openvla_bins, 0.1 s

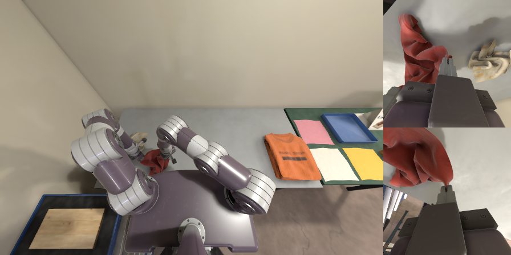R -153 210 899, 0 54 84, 70 -60 39, 4. L -353 213 899, -1 52 85, -74 -57 35, 2. Base. Head 0 57. Camera 1789, 0 -54 -84

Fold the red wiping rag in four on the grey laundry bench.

133 117 118 128 122 121 14 132 118 118 127 132 135 0 128 128 128 128 128
